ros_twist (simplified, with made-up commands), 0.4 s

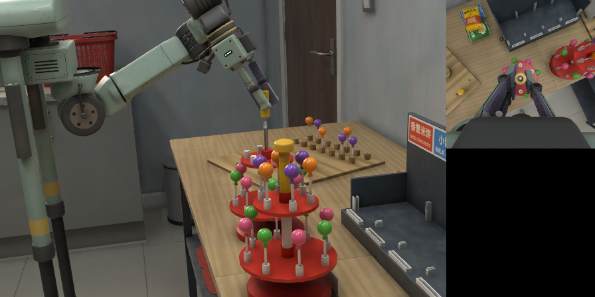R 627 -361 296, 46 -20 -87, -41 -91 0, 16. Base. Camera 358 -1520 544, 14 95 -28, 98 -17 -6

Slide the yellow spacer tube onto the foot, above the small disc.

twist: {linear: {x: 0.002, y: -0.001, z: -0.024}, angular: {x: 0.00, y: 0.00, z: -0.02}}
gripper: {position: 0.008}
cmd_vel: {linear: {x: 0.000, y: 0.000}, angular: {z: 0.000}}
